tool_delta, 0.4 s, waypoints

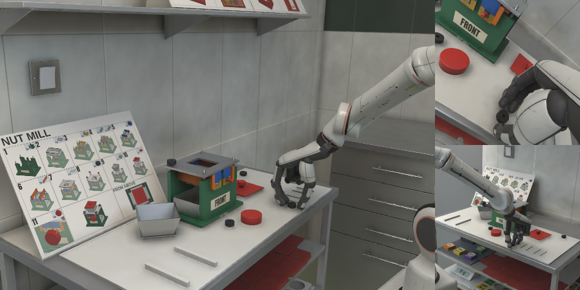R 228 500 1196, -1 100 0, -81 -1 58, 32, tips 22 40 177, 34 92 178, 9 93 178, -14 57 94, -30 55 84. Base. Camera 530, 0 27 96, 100 -2 0

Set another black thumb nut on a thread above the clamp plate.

R501500501499499500496t500504499i500498500m500497500r500500500l500500500 B500500500
